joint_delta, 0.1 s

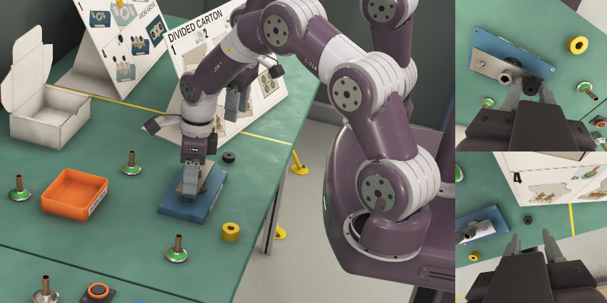R joints 20 11 26 114 0 28 -3, 355 -295 130, -1 0 -100, -29 -96 0, 46. L joints -37 37 25 81 0 37 -135, 417 -74 68, 0 1 -100, -14 99 1, 39. Torso joints 712. Base. Camera 276 1213 948, 5 -85 -52, -98 -13 12

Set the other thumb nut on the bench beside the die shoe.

L500500500500500500478500
